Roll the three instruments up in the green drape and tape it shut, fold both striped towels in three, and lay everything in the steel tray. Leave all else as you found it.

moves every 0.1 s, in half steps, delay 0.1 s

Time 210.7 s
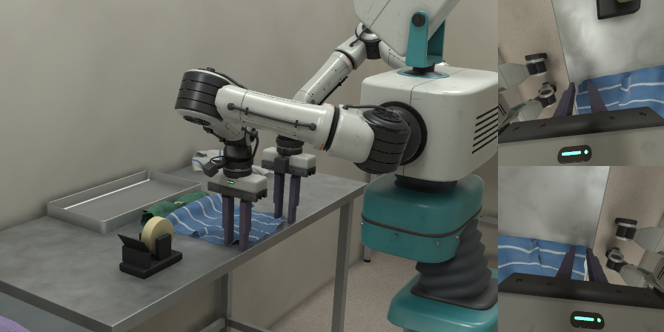C516 R527655666498600498583500445027e579544700 L497655621501600503417499556027e481557552

L497504502500500500497
R498504501500500500497
L498504501500500500497
R498502501498500501497
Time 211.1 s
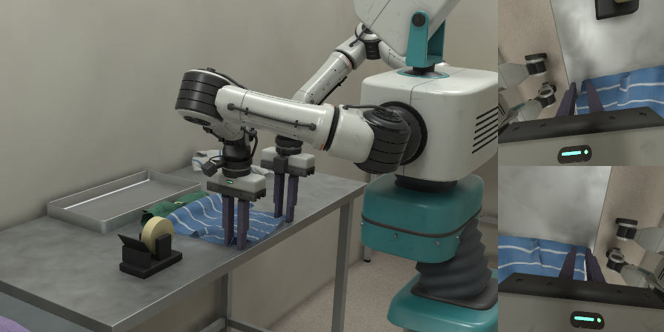C516 R526655666498600498583500445022e579544700 L496655621501600503417499556020e481557552

L499504498499500498497
R500504500499500498497
L500504500499500498497
R502504499500500500497
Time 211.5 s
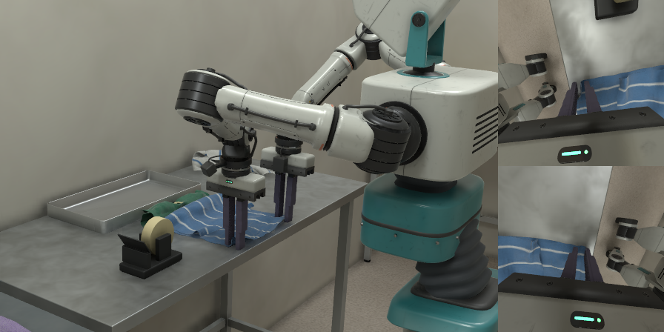C516 R526655666498600497583500445016e579544700 L496655621502600503417500556014e481557552

L502504499500500500497
R500504500500500500497
L501504497501500497497
R500504500499500498497
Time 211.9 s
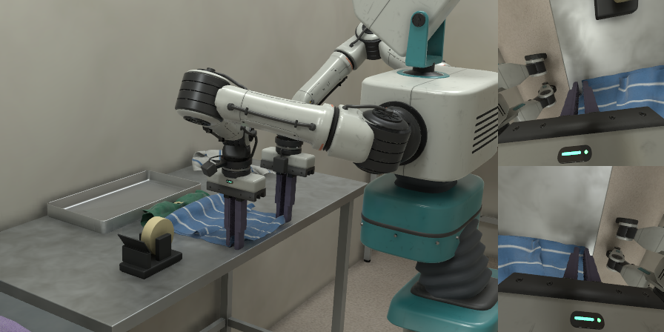C516 R526655666498600497583500445010e579544700 L496655621501600503417499556007e481557553

L500504500500500500497
R500504500500500500497
hold
hold
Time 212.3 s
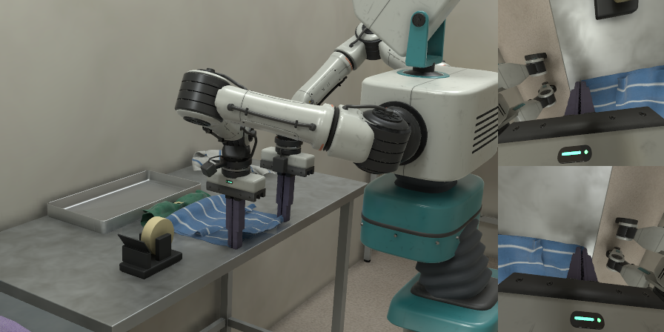C516 R526655666498600497583500445002e579544700 L496655621502600503417499556002e481557552

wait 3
Le498510497
Le494528492
Le492544484
Le494544487
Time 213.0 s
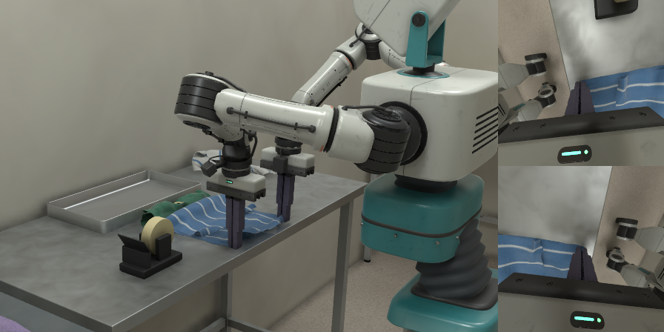C516 R526655666498600497583500445002e579544700 L496655622502600503417499556002e480560551

Le496542486
R502504499e506518513
Re513542530 Le502514496
Re515558533
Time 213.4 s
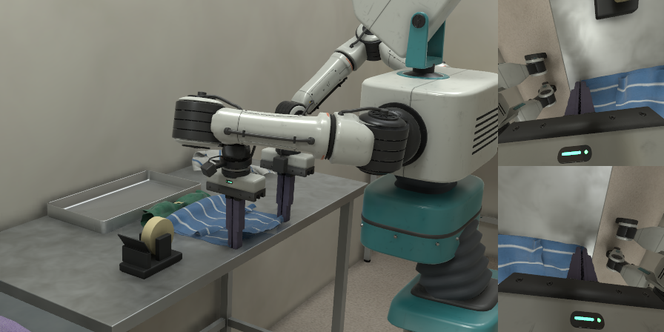C516 R526655666498600497583500445002e580546701 L496655621502600503417500556002e479567549

Re520564533
Re519568528
Re518568524
Re518566519
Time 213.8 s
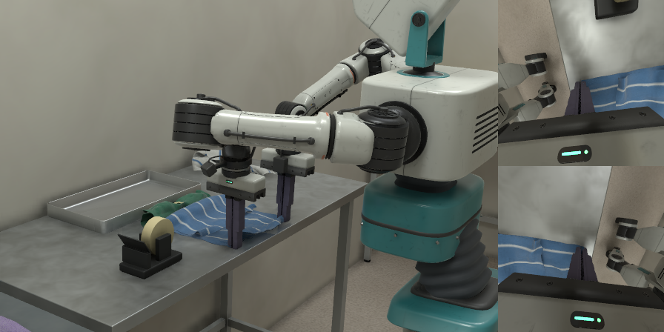C516 R526655666498600497583500445002e584559708 L496655621502600503417499556002e479568549

Re514570514
Re514570510 Le499500498
Re512568504
Re513566501
